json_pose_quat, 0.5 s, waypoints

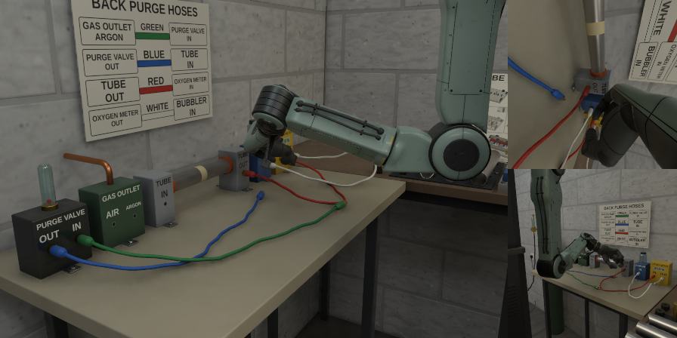R 481 -9 944, -1 -79 -61, 100 0 -1, 10, tips 22 36 129, 23 77 131, 8 52 90, -14 48 79. Base. Camera -210 832 1207, 66 -71 -25, -73 -68 -1
{"arm": {"position": [0.481, -0.009, 0.944], "rotation": [0.309, 0.633, 0.636, -0.315], "gripper": 0.010, "thumb": [0.022, 0.036, 0.129], "index": [0.023, 0.077, 0.131], "middle": [0.008, 0.052, 0.090], "ring": [-0.014, 0.048, 0.079]}, "base": [0.000, 0.000, 0.000]}

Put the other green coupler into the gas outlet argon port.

{"arm": {"position": [0.478, -0.009, 0.945], "rotation": [0.310, 0.633, 0.636, -0.315]}, "base": [-0.093, 0.000, 0.000]}
